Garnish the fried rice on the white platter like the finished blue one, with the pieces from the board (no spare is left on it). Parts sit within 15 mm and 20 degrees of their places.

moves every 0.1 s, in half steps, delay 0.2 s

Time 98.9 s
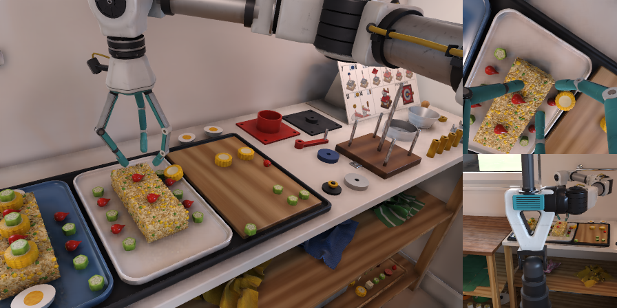C531 R463593400507600503584493554053t500467700i528516700m471517700e547521390

R528500517513558493500
R529502515515558494500
R529502515515558494500
R529504515515558494500
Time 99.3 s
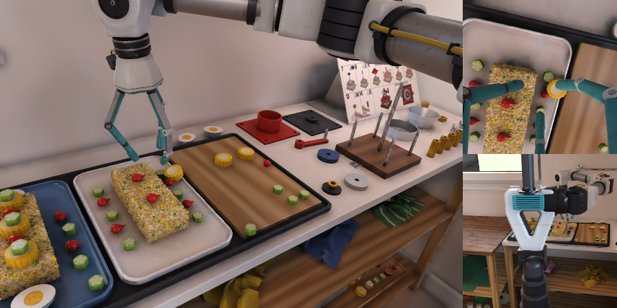C531 R468593403512599506596487524054t500466700i529517700m471517700e548520391

R529506515517558496500
R527510515517558496500
R525514513519558496500
R519516510517552496500
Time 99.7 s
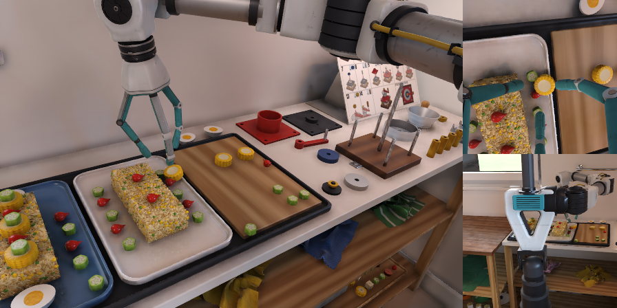C531 R473594406518598510598483491054t500466700i529517700m471517700e549520391

R514516505514542497500
R508512501508528499500
hold
hold
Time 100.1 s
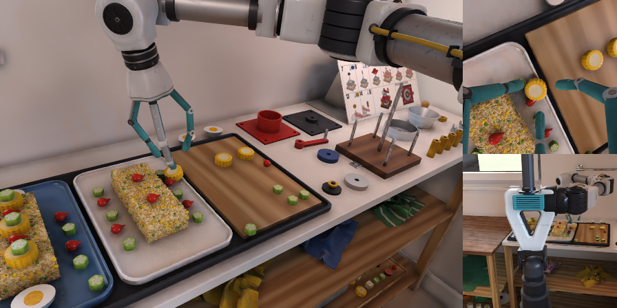C531 R476597408523597512591483463054t500466700i529517700m471517700e549521391

hold
hold
R504512498502502498500
R508528499504502498500
R510536501
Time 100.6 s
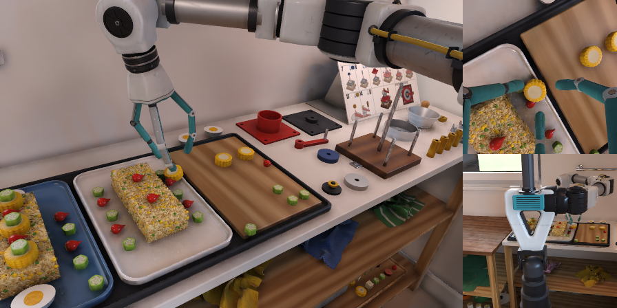C531 R477597408523596512590484459054t500466700i529517700m471517700e548522391

R510534501502502498500
R508526501
R506522501
hold
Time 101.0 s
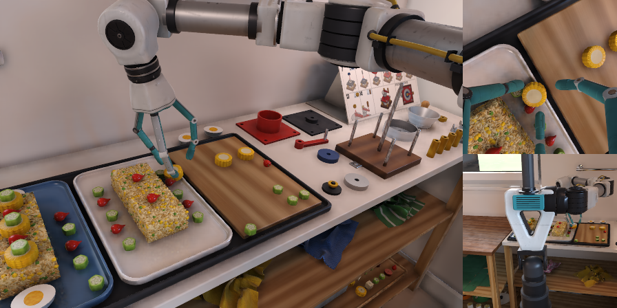C531 R478602409524596514589483458054t500466700i529517700m471517700e549524391

hold
hold
hold
hold
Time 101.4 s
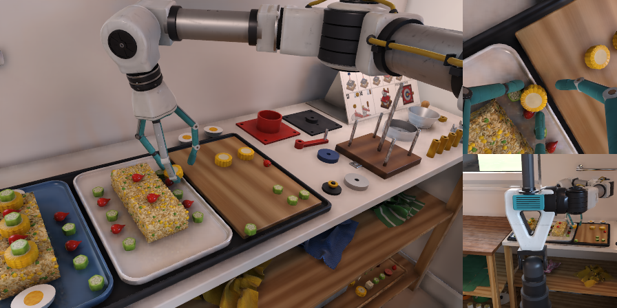C531 R479605409525596513589483457054t500466700i529517700m471517700e549525391

hold
R502498498
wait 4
Rt500506500i495497500m504497500
hold
Rt500506500i495497500m504497500
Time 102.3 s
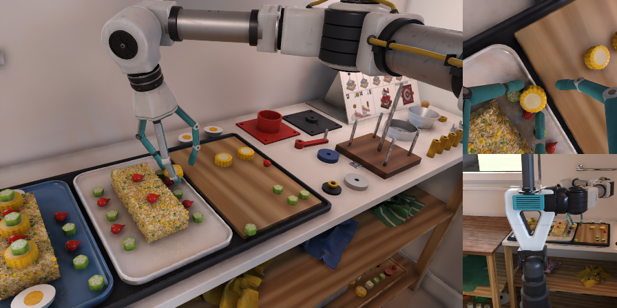C531 R479605409525596513589483457052t500468700i528516700m472517700e549525391

Rt500506500i495497500m504497500
Rt500501500i495497500m501500500
Ri495497500
Ri495497500m500499500
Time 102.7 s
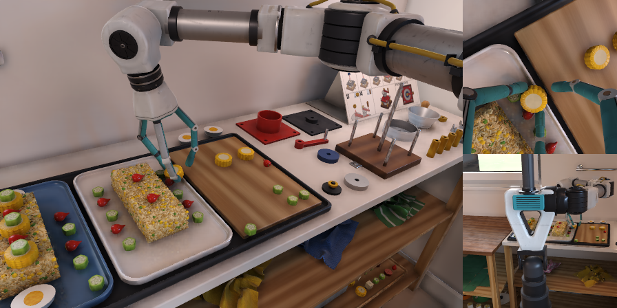C531 R479605409525596513589483457041t500473700i521512700m475515700e549525391

Ri495497500
Ri495497500
Ri495497500
Ri495497500
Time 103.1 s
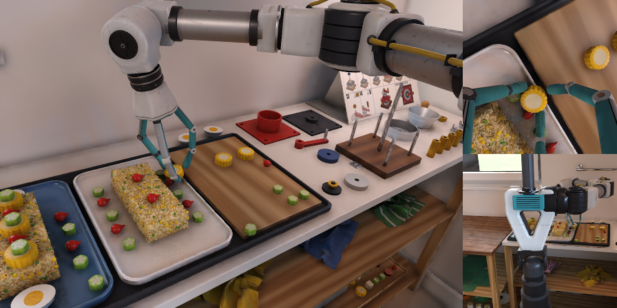C531 R479605409525596513589483457038t500472700i515509700m474516700e549525391

Ri495497500
Rt500502499i499499499m502499499
Rt500506498i495497497m507496498
hold
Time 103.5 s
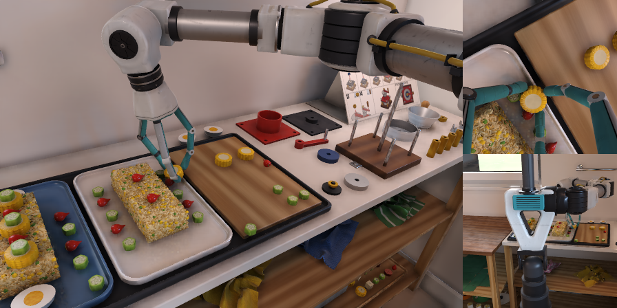C531 R479605409525596513589483457034t500472700i511506700m474515700e549525391

Rt500505499
Ri496498499
Rm506495498
hold
hold
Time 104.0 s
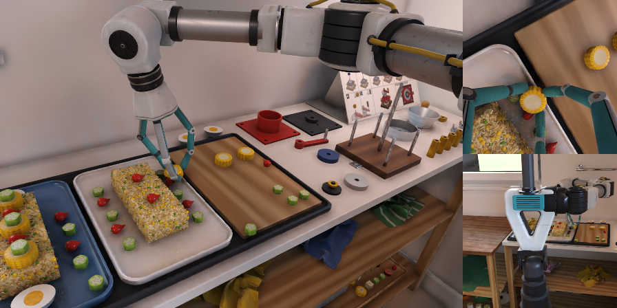C531 R479605409525596513589483457032t500474699i510506699m475515700e549525391

R498484496
R496472496500502502500
R497454494499508506500
R495444493499516510500
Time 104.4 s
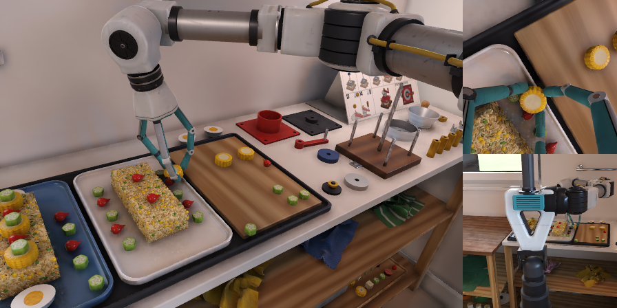C531 R479605409525596513589483457032t500474699i511506699m475515699e549525391

R491438489498528518500
R484436484498538522500
R470444475497548524500
R455456465497554524500
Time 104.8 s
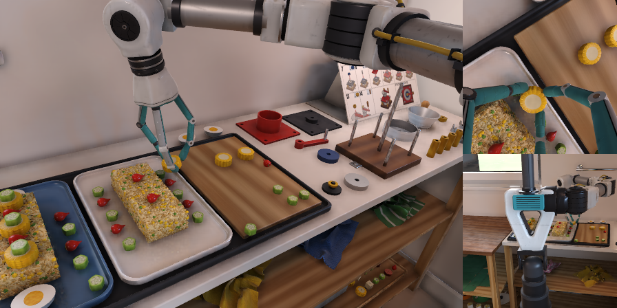C531 R478598408521597511586487451032t500474699i511506699m475515699e551522392

R444474458496558522500
R441488454494560521500
R446500458494554519500
R455506465494546515500
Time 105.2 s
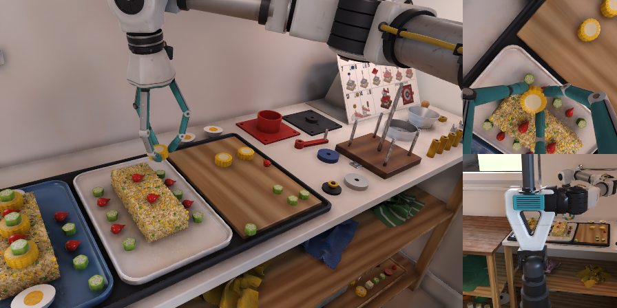C531 R471591404510599506571497430032t500474699i511506699m475515699e552521392

R467508472495534512500
R478508482497522508500
R487504489
R495502493500506502500
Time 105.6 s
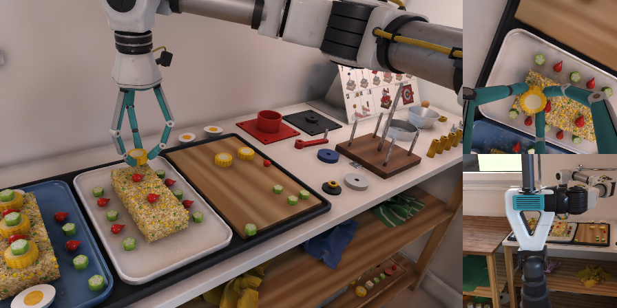C531 R463591398502600501550499413032t500474699i511506699m475515699e550524391

hold
hold
hold
R502510498
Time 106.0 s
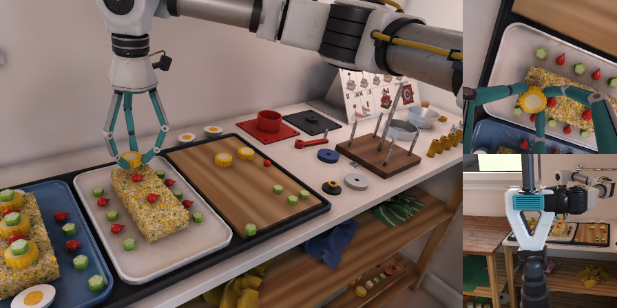C531 R461592397500600500545500411032t500474699i511506699m475515699e550525391

R502522498
R502530498
R500526496
R500516496
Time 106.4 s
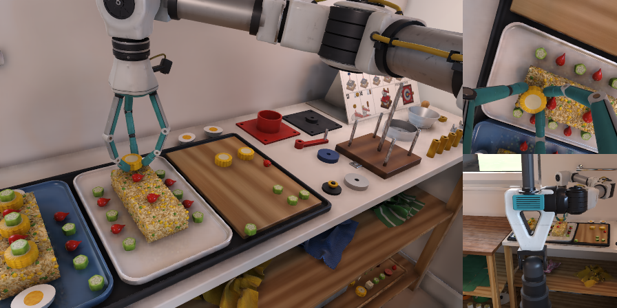C531 R462595397500600500545500411032t500474699i511506699m475515699e550526391

hold
hold
hold
Rt500503499i496499499m504496499
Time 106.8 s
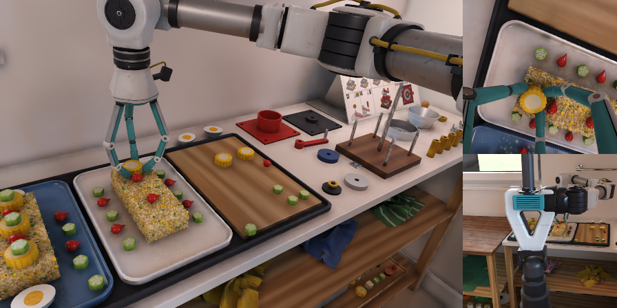C531 R462598397500600500545500411032t500474699i511506699m475515699e550527391

Rt500501500i499500500m501499500
Rt500499500i501500500m499500500
Rt500499500i501501500m499501500
Rt500498500i502501500m498501500
Rt500498500i502502500m498501500
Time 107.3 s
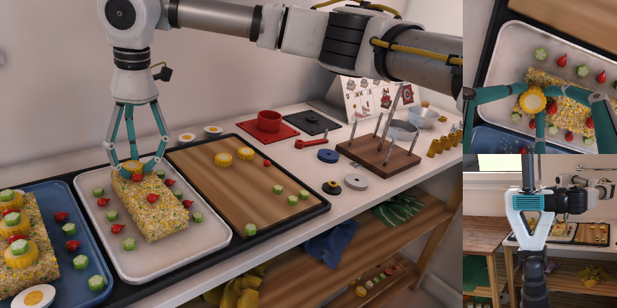C531 R462598397500600500545500411035t500472699i511506699m474516699e550527391

Rt500494500i507504500m495503500
Ri512507500
Rt500497500i514508500m498501500
Rt500501500m501499500
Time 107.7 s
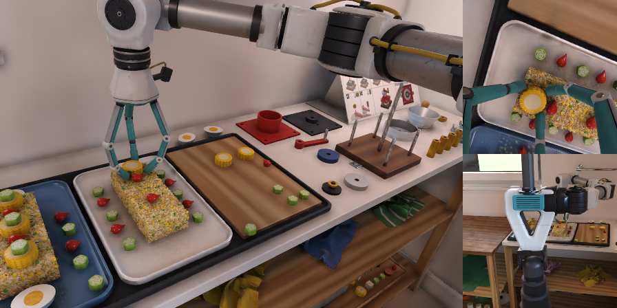C531 R462598397500600500545500411044t500468699i516509699m471518699e550527391

R500494498t500501500m502498500
R500474498m502498500
R504454500
R528448517
